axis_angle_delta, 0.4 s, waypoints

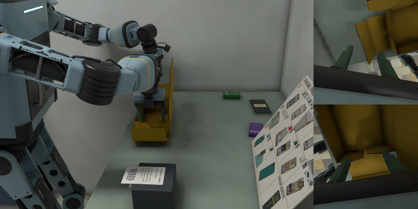R 437 31 83, 3 13 -99, 99 -16 1, 76. L 474 337 148, 13 0 -99, -64 -76 -9, 58. Base. Camera 429 -948 577, 3 91 -41, 100 -6 -6

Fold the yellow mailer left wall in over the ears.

right position: -0.3 -0.1 -1.2; rotation: -0.47 0.88 0.07 0.7; gripper: 7.6
left position: 1.5 3.7 -0.2; rotation: 0.06 -0.11 0.99 16.3
base: 0.0 0.0 0.0
